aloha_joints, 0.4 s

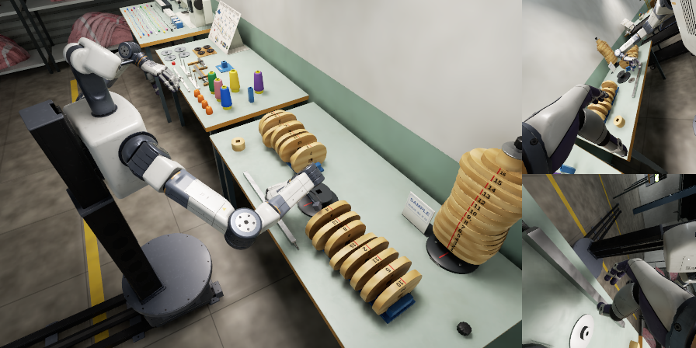R joints 33 64 -36 83 109 -112 -161, 407 -389 68, 12 48 -87, -97 24 0, 45, tips 15 17 124, 24 77 125, 6 77 126, -10 40 66, -22 39 60. L joints 7 69 26 130 121 -78 -26, 355 251 334, 12 -32 -94, -32 88 -34, 96, tips 15 12 123, 21 -106 124, 4 -106 125, -13 -107 122, -28 -104 102. Torso joints 594. Base. Camera -110 -998 998, 44 58 -69, 76 -65 -6
[0.115, 1.199, 0.456, 2.262, 2.116, -1.358, -0.448, 1.00, 0.015, 0.012, 0.123, 0.021, -0.106, 0.124, 0.004, -0.106, 0.125, -0.013, -0.107, 0.122, -0.028, -0.104, 0.102, 0.576, 1.117, -0.636, 1.450, 1.897, -1.948, -2.807, 0.47, 0.015, 0.017, 0.124, 0.024, 0.077, 0.125, 0.006, 0.077, 0.126, -0.010, 0.040, 0.066, -0.022, 0.039, 0.060, 0.594, 0.000, 0.000, 0.000]

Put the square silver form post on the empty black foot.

[0.115, 1.199, 0.456, 2.263, 2.116, -1.358, -0.448, 1.00, 0.015, 0.012, 0.123, 0.021, -0.106, 0.124, 0.004, -0.106, 0.125, -0.013, -0.107, 0.122, -0.028, -0.104, 0.102, 0.555, 1.094, -0.647, 1.422, 1.865, -1.923, -2.840, 0.37, 0.015, 0.022, 0.124, 0.024, 0.074, 0.125, 0.006, 0.073, 0.125, -0.010, 0.040, 0.066, -0.022, 0.039, 0.059, 0.594, 0.000, 0.000, 0.000]
